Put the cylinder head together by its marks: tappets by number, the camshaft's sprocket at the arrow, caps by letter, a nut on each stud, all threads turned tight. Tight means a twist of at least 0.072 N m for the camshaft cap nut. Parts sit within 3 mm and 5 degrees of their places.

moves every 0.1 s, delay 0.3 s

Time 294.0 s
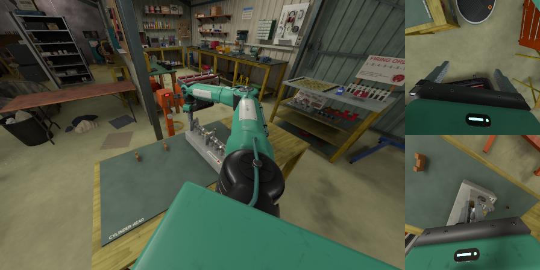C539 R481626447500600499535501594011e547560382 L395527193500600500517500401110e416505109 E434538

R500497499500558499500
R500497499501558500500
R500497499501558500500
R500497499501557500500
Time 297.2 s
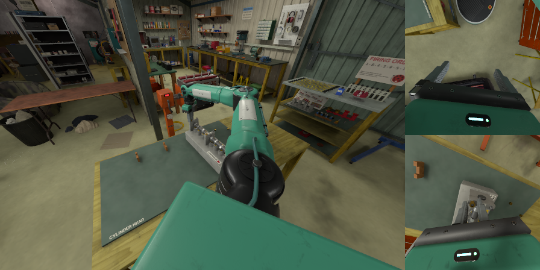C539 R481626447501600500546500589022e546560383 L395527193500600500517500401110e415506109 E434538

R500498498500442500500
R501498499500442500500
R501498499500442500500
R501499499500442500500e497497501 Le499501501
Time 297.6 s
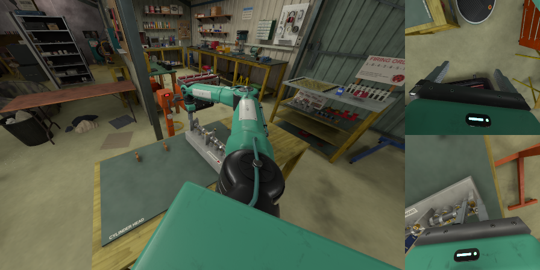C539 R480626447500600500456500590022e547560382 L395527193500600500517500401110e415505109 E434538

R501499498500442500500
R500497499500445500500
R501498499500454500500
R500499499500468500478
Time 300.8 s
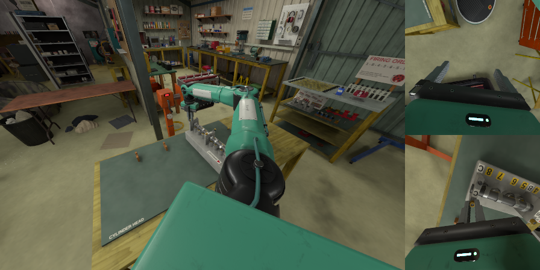C539 R480626447500600499585500447011e547560383 L395527193500600500517500401110e416505109 E434538

R501499499500550500500
R501499499500543500500
R501499499500530500500
R501499499500518500511
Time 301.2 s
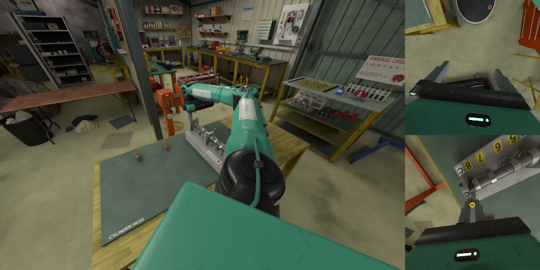C539 R480626447500600500520499402011e546559383 L395527193500600500517500401110e416505109 E434538

R501499499500506500500
R500498499500494500500
R500498498500473500500
R500498498500454500500
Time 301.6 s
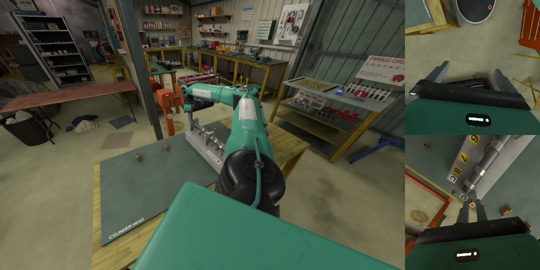C539 R481626448500600499482500402022e546559383 L395527193500600500517500401110e416505109 E434538

R501498498500445500500
R501499499500443500500
R501499499500442500500e499498499
R500498498500442501500
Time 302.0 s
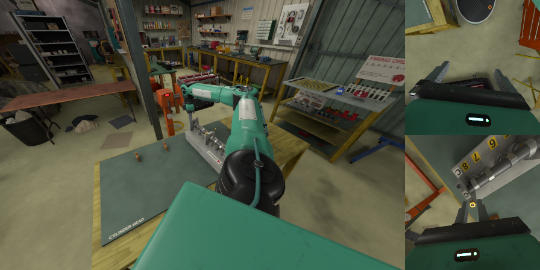C539 R480626447500600499527499404022e546559383 L395527193500600500517500401110e416505109 E434538

R500498498500442501500
R501499498501442500500
R501498499501442500500
R500498499500442500500
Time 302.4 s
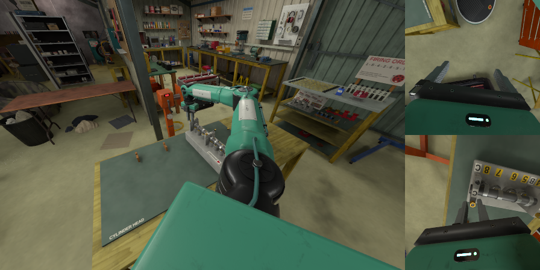C539 R480626447500600499590500455022e546560383 L395527193500600500517500401110e416505108 E434538

R500499499500443500500
R500499499500443500500e497497501 Le499501501
R501498498500442500500
R500497498500442501500
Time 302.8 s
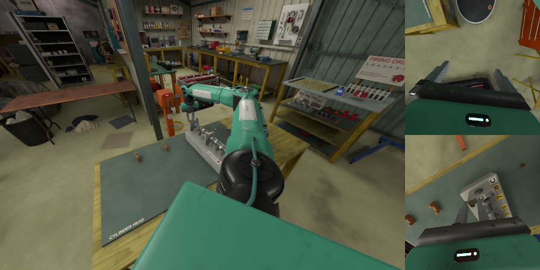C539 R480626447501600500593500536022e547560383 L395527193500600500517500401110e416505108 E434538

R501499498500442500500
R501499499500442500500
R500498499500442500500
R501499499500443500500
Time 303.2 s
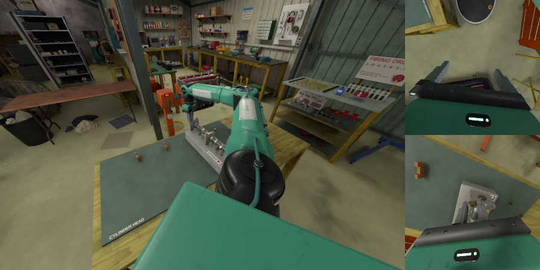C539 R480626447500600500537500593022e547560383 L395527193500600500517500401110e416505109 E434538

R501499498500443500500
R501498498500442500500
R500498499500442500500e497497501 Le499501501
R500498499500443500500
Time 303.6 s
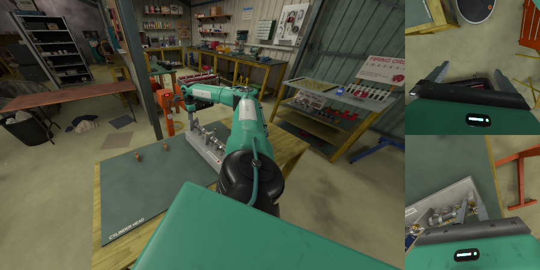C539 R481626447500600500456500590022e547560382 L395527193500600500517500401110e416505109 E434538

R500498499500443500500
R501499498500444500500
R501499499500454500500
R501498499500468500478
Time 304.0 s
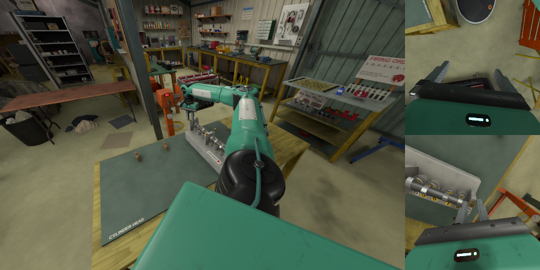C539 R480626447500600500404500528022e546559383 L395527193500600500517500401110e416505109 E434538

R500498499500483500500
R500499498500494500500
hold
hold
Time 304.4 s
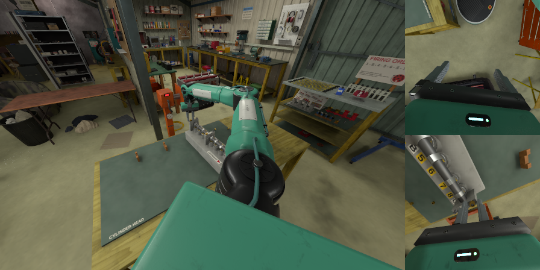C539 R481626448500600500405500470013e547560382 L395527193500600500517500401110e416505109 E434538

R500500498500500500500
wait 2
R501500498500515500500
R501500498500532500500
R500500498500547500500
R500500498500554500500e497498500
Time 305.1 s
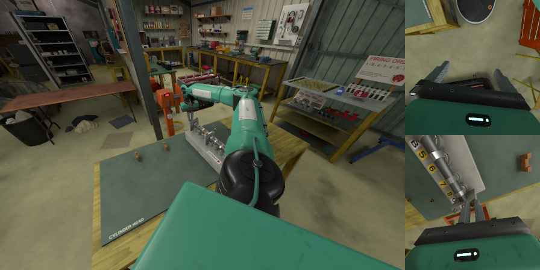C539 R480626448500600500405500468011e546560383 L395527193500600500517500401110e416505109 E434538

R500500498500557500500
R500500498500559500500
R500500498500558500500
R500500498500559500500
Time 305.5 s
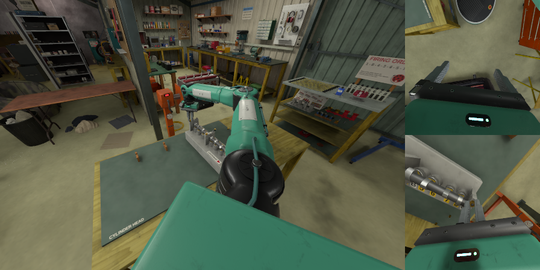C539 R481626448501600500406501535011e546560383 L395527193500600500517500401110e415506109 E434538

R500500498500559500500
R499499498500558500500
R499499499501559500500e498497500 Le499501501
R499499499501558500500
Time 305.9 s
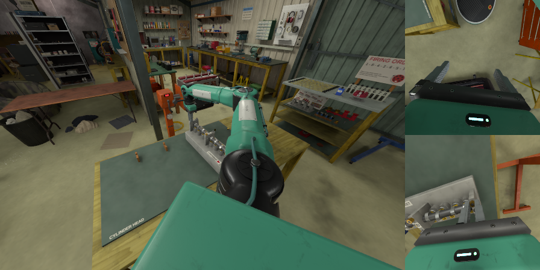C539 R481626448501600499463501593011e546560383 L395527193500600500517500401110e415505109 E434538

R499499499501558500500
R499499499501558500500
R500499499501559500500
R500499499501558500500
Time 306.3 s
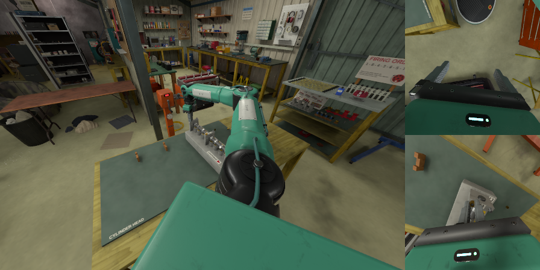C539 R481626447501600499543500590011e546560383 L395527193500600500517500401110e415505109 E434538

R500499499501558500500
R500499499501558500500
R500499499500558500500e498497501 Le499501501
R500499499500556500500
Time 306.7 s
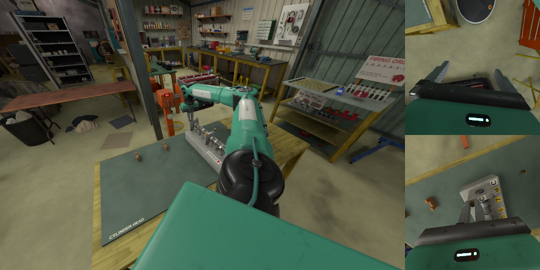C539 R481626447501600499593500538011e546560383 L395527193500600500517500401110e415505109 E434538

R500499499501543500500
R500499499501528500500
R500499499500521500500
R500499499500519500500
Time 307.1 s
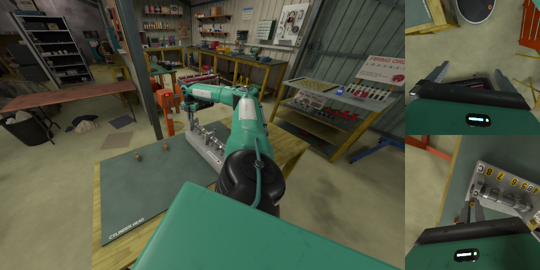C539 R480626447500600499587499450011e546559383 L395527193500600500517500401110e415505109 E434538

R501499499500519500500
R501499499500521500500
R501499499500534500500
R501499499500547500500
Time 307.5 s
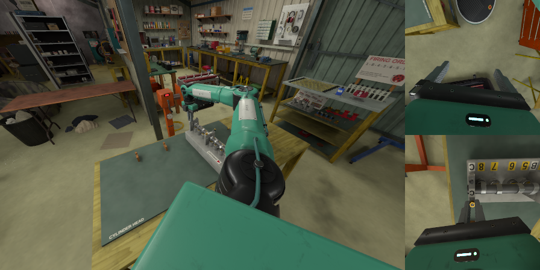C539 R480626447500600500567499426011e546559383 L395527193500600500517500401110e415505109 E434538

R501499499500549500500
R501499499500543500500
R501499499500530500500
R501499499500518500511e498496501 Le499500501
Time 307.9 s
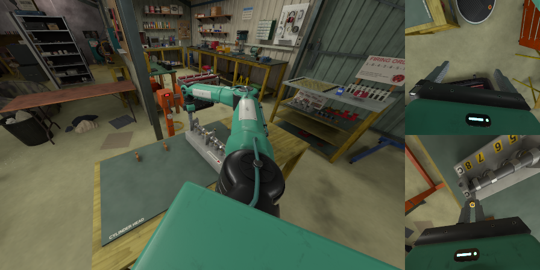C539 R481626447500600499520499402011e546560383 L395527193500600500517500401110e415505109 E434538

hold
R500499499500501500500
R500499498500498500500
R500498498500497500500
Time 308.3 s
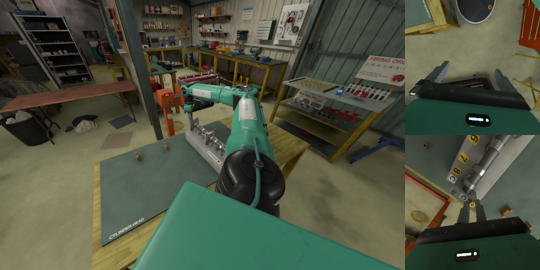C539 R481626448500600499481499402022e546559383 L395527193500600500517500401110e415505109 E434538

R501498498501497500500
R501498498501494500500
R501498499500476500500
R501498499500455500500
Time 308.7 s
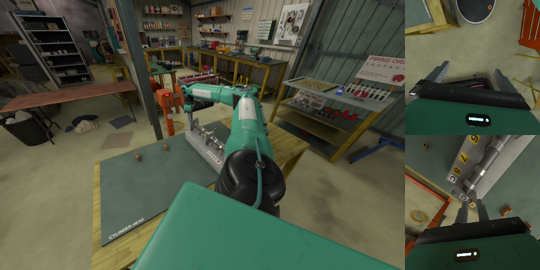C539 R480626447500600499484499401022e546559383 L395527193500600500517500401110e415505109 E434538

R500499499500444500500
R500499498500443500500
R500498498500443500500
R501498499500443500500
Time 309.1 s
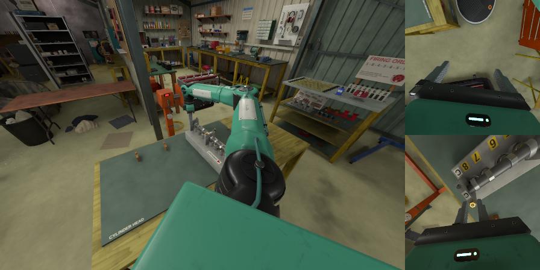C539 R481626447500600500528500404022e546559383 L395527193500600500517500401110e415505109 E434538

R501498499500442500500
R500498499500442500500
R500499498500442500500e498497500 Le499500501
R500499498500442501500
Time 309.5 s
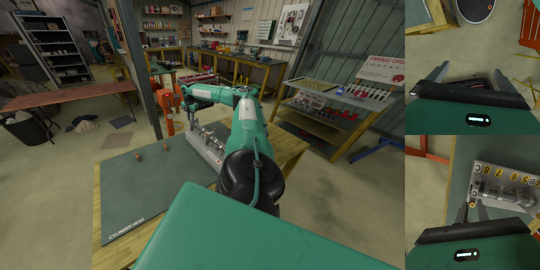C539 R481626447501600499589499455022e546560383 L395527193500600500517500401110e415505109 E434538

R500498499500443501500
R502499499500442500500
R501498499500442500500
R501498498500443500500
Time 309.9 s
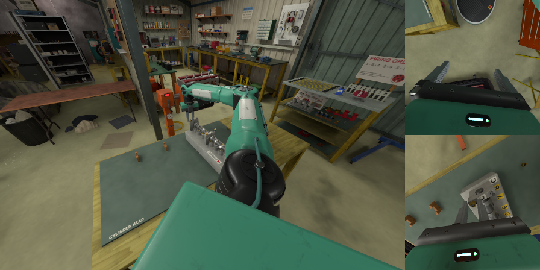C539 R480626447500600499593500536022e546559383 L395527193500600500517500401110e415505109 E434538

R500498498500442500500
R500499498500443501500
R501499499500442501500e498497500 Le499500501
R501498499500443500500 Le502497501
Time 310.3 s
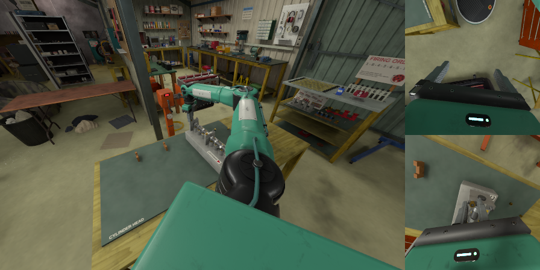C539 R481626447501600500537500593022e546560383 L395527193500600500517500401110e415506109 E434538

R500497499500442500500
R500499498500442500500
R501499499500442500500
R501499499500442500500
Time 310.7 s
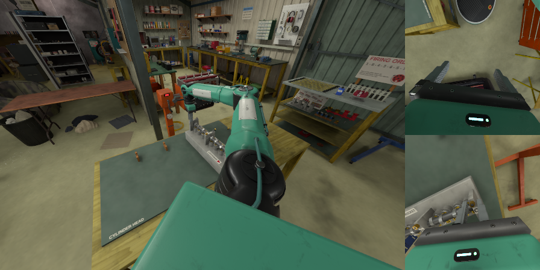C539 R481626447500600500466500594022e546559382 L395527193500600500517500401110e416505109 E434538

R501498499500442500500
R501498498500444500500
R500498498500455500500
R500499498500468500478
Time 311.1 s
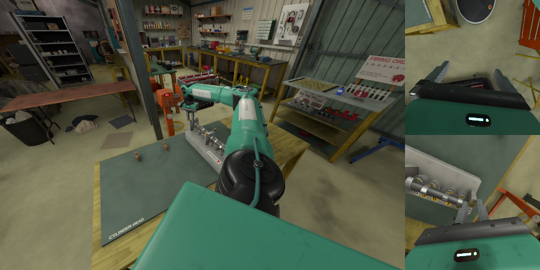C539 R481626447501600499404501527022e546560383 L395527193500600500517500401110e416505109 E434538

R500499499500483500500
R501499499500494500500
hold
hold
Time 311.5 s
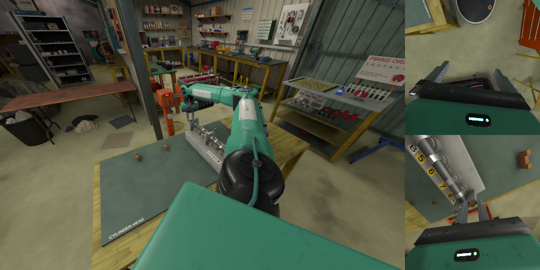C539 R480626447501600500405500470022e546560383 L395527193500600500517500401110e416505109 E434538

hold
hold
R500499498500515500500
R500499498500532500500
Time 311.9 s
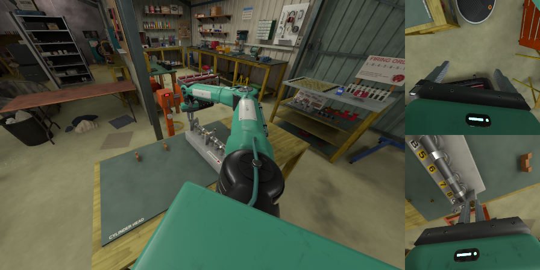C539 R481626447501600500405501468012e546560383 L395527193500600500517500401110e416505109 E434538

R500499498501545500500e498497500 Le499500501
R500499498501551500500
R500499498500554501500
R500499498500555501500
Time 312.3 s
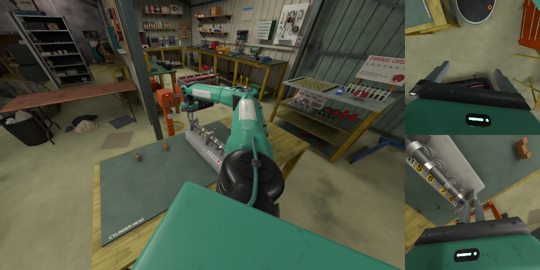C539 R481626447501600499400501497011e546560383 L395527193500600500517500401110e416505109 E434538

R500499498500556500500
R500499498500556500500
R500499498500556500500
R500498499500555500500
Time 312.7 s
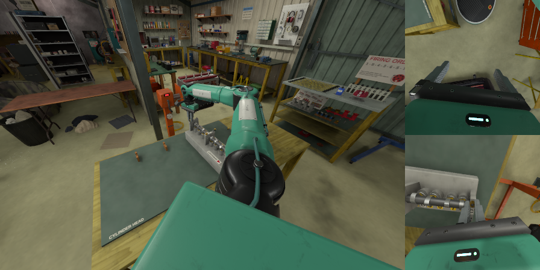C539 R481626447500600500426500568011e546560382 L395526193500600500517500401110e416505109 E434538

R500498499500555500500e498497501 Le499500501
R500498499501555500500
R500498499501556500500
R500498499500556500500
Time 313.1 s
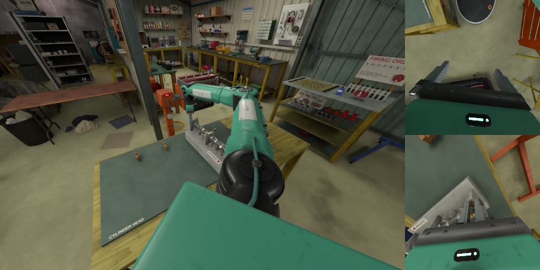C539 R481626447500600499498501600011e546560383 L395527193500600500517500401110e416505109 E434538

R500498499500555500500
R500498499501555500500
R500498499501555500500
R500498499500555500500e497498500
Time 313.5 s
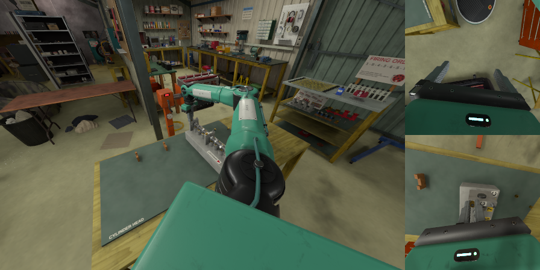C539 R481626447500600499570500571011e546559383 L395526193500600500517500401110e416505109 E434538

R500498499500555500500
R500498499500555500500
R500498499500556500500
R500498499500554500500
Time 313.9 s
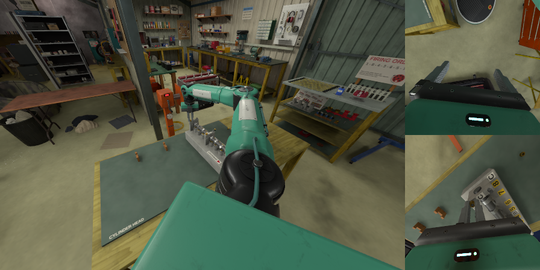C539 R481627447500600499600500500011e547560383 L395527193500600500517500401110e416505109 E434538

R500498499500548500500
R500498499500540499500
R500498499500530499500
R500498499500522500500
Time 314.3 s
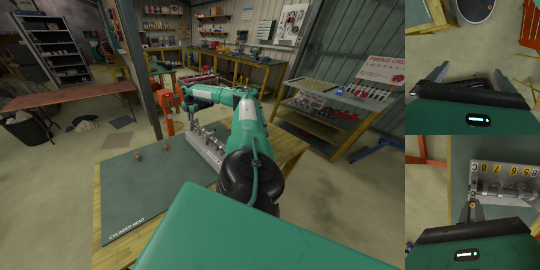C539 R480627447500600499571500429011e547560383 L395527193500600500517500401110e416505109 E434538

R500498499501515500500e498496500 Le499501501
R501498499501510500500
R501498499500506500500
hold
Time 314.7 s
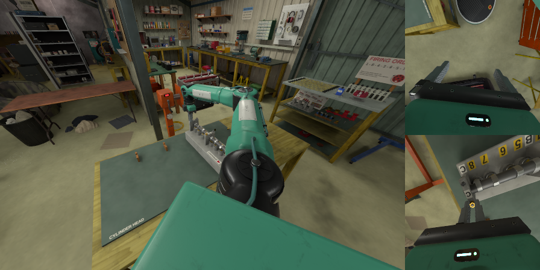C539 R480627447500600499538499407011e546560383 L395527193500600500517500401110e416505109 E434538

hold
R500498499500501500510
hold
hold
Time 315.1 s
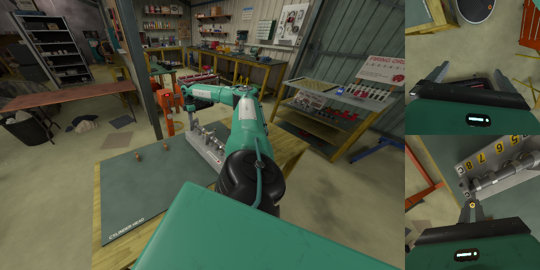C539 R481627447501600500532499405012e546559383 L395527193500600500517500401110e416505109 E434538

hold
R501498498
R501495498
R501490498
R501485499
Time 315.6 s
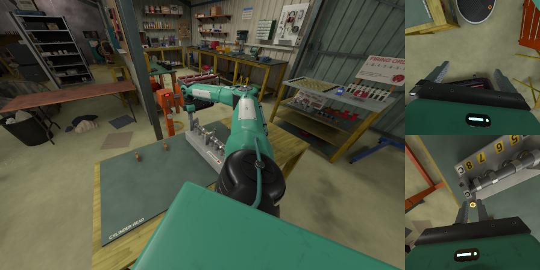C539 R480626447501600499531499405022e546559383 L395527193500600500517500401110e416505109 E434538

R501483499
R501485498
R500489498
hold
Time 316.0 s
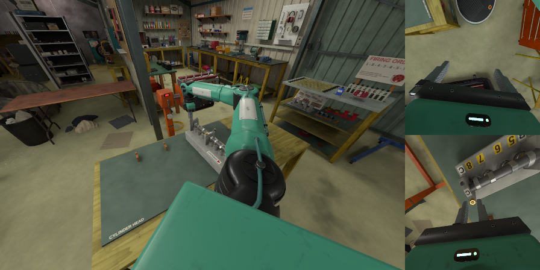C539 R481622447501600499531499405022e547559382 L395527193500600500517500401110e416505109 E434538

hold
hold
B498497500
B492488500
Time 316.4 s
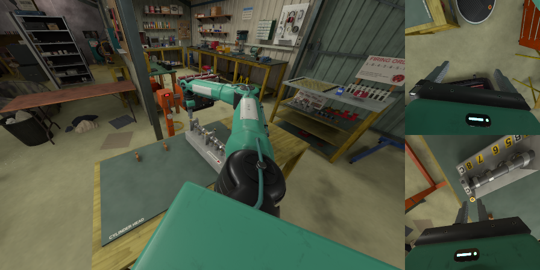C539 R480619447501600499531499405022e547558382 L395527193500600500517500401110e416505109 E434538

B483474501
B475462501
B470454501
B468452501
B470453501
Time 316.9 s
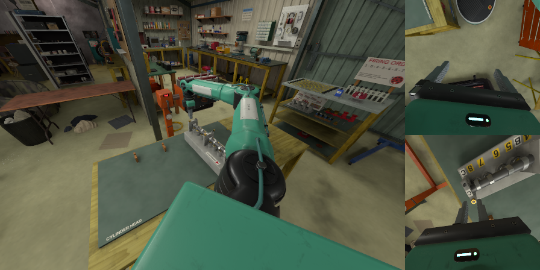C539 R482619448501600500531499405022e550558384 L396528193501600500517500401110e418505110 E434538

B474460501
B480470501
B489484500
hold
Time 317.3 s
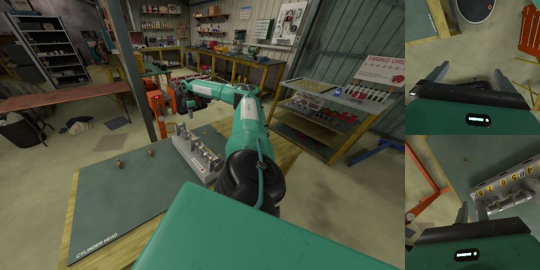C539 R480620447500600499531499405022e545558381 L395526193500600499517499401110e414505108 E434538

hold
hold
R502499500
hold
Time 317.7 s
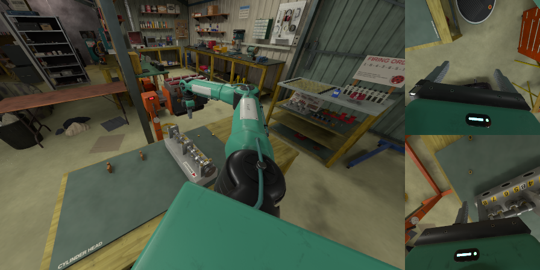C539 R479619447500600499531499405022e545558382 L394526192500600500517500401110e414506107 E434538

hold
hold
hold
hold
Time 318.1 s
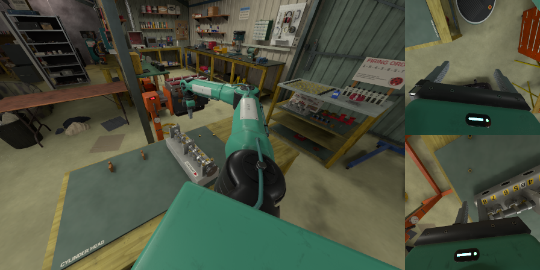C539 R481619448501600500531499405022e548558383 L395527193501600500517500401110e416505109 E434538

hold
R503497499500498500500
R505496500500495500500
R506497500500490500500
